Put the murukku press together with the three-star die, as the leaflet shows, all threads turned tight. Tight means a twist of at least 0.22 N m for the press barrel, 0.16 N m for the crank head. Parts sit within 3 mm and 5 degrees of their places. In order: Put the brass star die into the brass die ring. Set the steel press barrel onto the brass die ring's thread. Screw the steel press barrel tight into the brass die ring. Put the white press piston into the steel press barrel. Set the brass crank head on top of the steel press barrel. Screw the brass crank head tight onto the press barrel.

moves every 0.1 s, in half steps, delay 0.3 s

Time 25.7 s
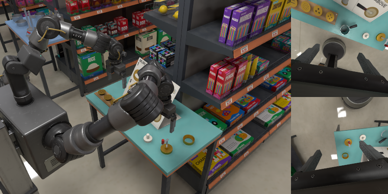C538 R513700448500600500427500568110e493621389 L456701530500600500573500432110e387615519

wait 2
R501498498502498500500
R504496493502496501500
R507496488504494501500
R512494483506490501500e494502475
R513494478509486502500e492502467
R516492474511484502500e493506461
R518494471513482501500e493510454
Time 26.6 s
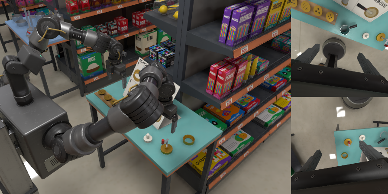C538 R514699447499600502424498565110e493622387 L456701530500600500573500432110e388615519

R519494467515478501500e492514448
R520496464516474500500e491518445
R522498462518472500500e492524438
R521500460522470497500e491528436
R521504460524466496500e491534434
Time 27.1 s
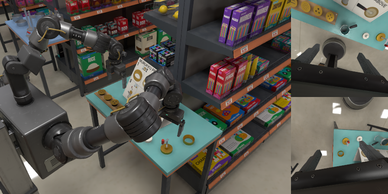C538 R520698438496599515413489548110e490625372 L456701530500600500573500432110e387615519

R518510463525462494500e491542436
R518516465529458491500e493548436
R517520469532456488500e493556436
R515524476534454486500e496562441
R510530483535450483500e500570449
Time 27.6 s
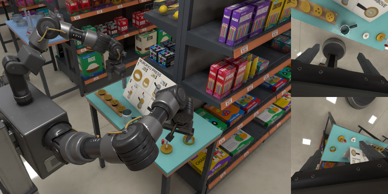C538 R525700428491593536402485514110e488635355 L456701530500600500573500432110e388615519

R509532494538448479500e504574454
R507536503541446474500
R505538513542446470500
R502540524544446467500e517588484
R499540537545444463500e520586491
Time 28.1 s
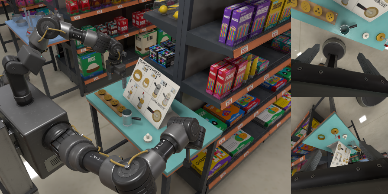C538 R528708425483578560406506466110e489654341 L456701530500600500573500432110e388615519

R493538549548444458500e523588503
R491534558547446456500e527582512
R487528569549446454500e535576525
R485524575550448449500
R480518583551450447500e534562541
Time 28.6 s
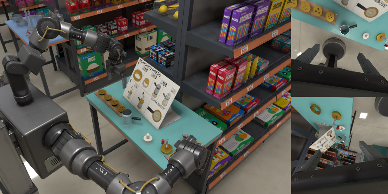C538 R527718435471556577443555439110e495677340 L456701530500600500573500432110e388615519

R476512588551450447500e537552553
R472506591551452445500e539540559
R468500592550454443500e537530563
R466496590550456443500e536524567
R464492584549458445500e535512568
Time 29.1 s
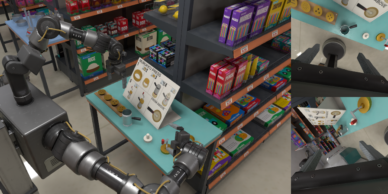C538 R523722454456538581498590457110e502690350 L456701530500600500573500432110e388615519

R463490579547460446500e533504568
R463486577547462448500e529498569
R461484571546464450500e526490566
R462484564542466453500e521482563
R466484557538470454500e518478557
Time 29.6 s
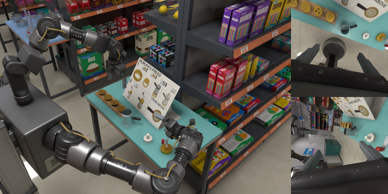C538 R512720479439527574555582516110e513695372 L456701530500600500573500432110e388615519

R469484551537472456500e517476554
R470484546536472461500e512474553
R472484539531474464500e511472549
R475486535527478467500e510474541
R480488527524480472500e506476535
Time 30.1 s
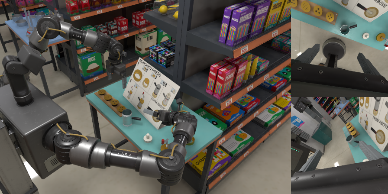C538 R503716494429528565570542558110e518689387 L456701530500600500573500432110e388615519

R481490523523482474500e503478530
R484492520520484479500e502476526
R489494515515488484500
R493494512509490488500
R494494508506494490500
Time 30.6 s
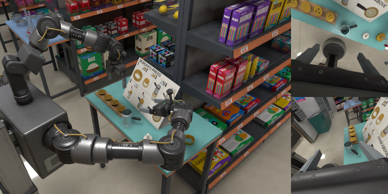C538 R497713501426532558564509576110e519682397 L456701530500600500573500432110e388615519

R497496503505498495500
R498500500
R500500500500500500500
hold
hold
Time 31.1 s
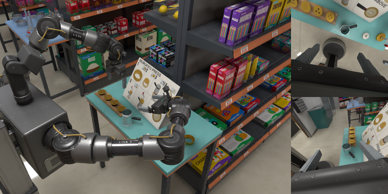C538 R496712503425534557560500580110e519680399 L456701530500600500573500432110e388615519

R489514513500500500497 L495516514500492500497
R477532526500500500489 L491538531500482500491
R463556546 L486566553500468500500
R455574560500500500492 L484584570500458500485
R448582568 L481596576500452500500e509556582
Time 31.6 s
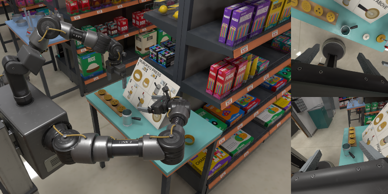C538 R494715505425534557560500580099e519682401 L455705533500600500577500436109e388617521

R450578565500500500497 L480598581500452500493e505568591
R459564551 L478600579500452500500e502580594
R471544534 L479598577500450500494e497588593
R485522516 L479598577502450500500e496596587
L479598577502452500493e493594574
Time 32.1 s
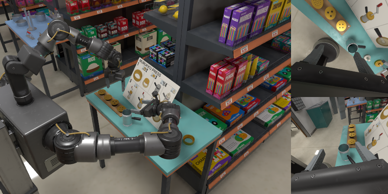C538 R481735521424534556560500580088e518693417 L450729552500600499596500473087e390632542

L479596577502452500500e490596564
L480592572500454500500e493592551
L485572557500464500500e494570534
L489550540502476500500e495550522
L494524520502488500500
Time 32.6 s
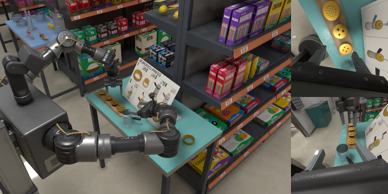C538 R480737523425534556560500580088e517695419 L444755573500600499598500518074e388658561

L499506504501496498497
hold
L502498500500500500500
hold
hold
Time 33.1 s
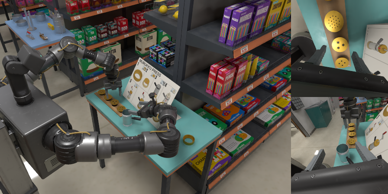C538 R480737523425534556560500580088e517695419 L443762578501600500596499529071e387665564

hold
hold
L500516500
L500534500
L500548500
L500550502
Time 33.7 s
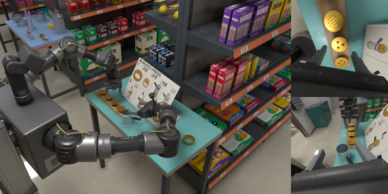C538 R480737523425534556560500580088e517695419 L443762578500600500596500529071e388665564

L499542502
L498528500
L500514498
L500504500
hold
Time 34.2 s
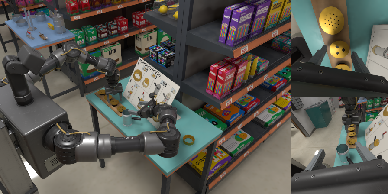C538 R480737523425534556560500580088e517695419 L443774578500600500596500529071e390673564

hold
L500500500500500500474
hold
hold
hold
hold
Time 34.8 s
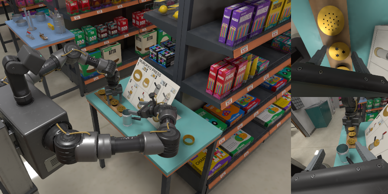C538 R480737523425534556560500580088e517695419 L443775578500600500596500529063e390674564

hold
L498496499
L498478499
L501456496
L503434470
L502424438
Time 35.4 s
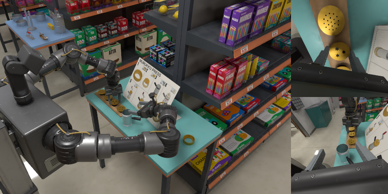C538 R480737523425534556560500580088e517695419 L443774578500600500596500529056e390674564

L504428411
L506438394
L506446388
L506448388
L507450389
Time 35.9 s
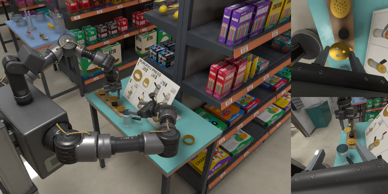C538 R479737523425534556560500580088e517695419 L444757564501600500596499530056e387661563

L504452396
L503462417
L503474444
L501488471
L500496492
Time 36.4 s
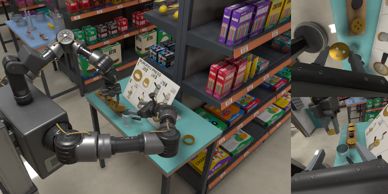C538 R480737523425534556560500580088e517695419 L446744536500600500596500529056e391650555

hold
hold
B500500499
B504500493
B511500482
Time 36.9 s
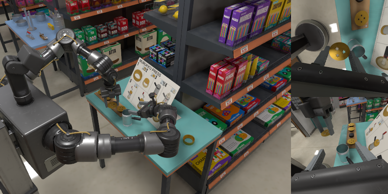C538 R480737523425534556560500580088e517695419 L446742531500600500596500529056e393648552

B518499468
R506504501 L506502501 B525499456
B532499447
R503500497 B537498439
L502500500500502500500 B540497430
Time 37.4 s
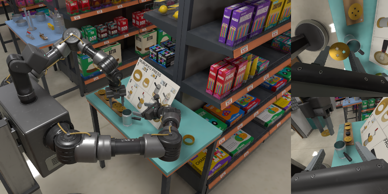C538 R489737518429534562566500575088e519695414 L457741529500600500597500522056e402648553

R501500498 L501500498 B542497427
R501500496 B544497427
B543497427
B541497430
B539498435
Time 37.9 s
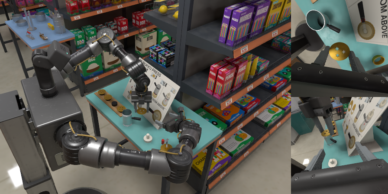C538 R526737494449534579584500554088e526695384 L498742514500600500600500494056e455648552

B533498444
B528498451
R496498501 B522499463
R497498503 L496498501 B514499478
B506499489
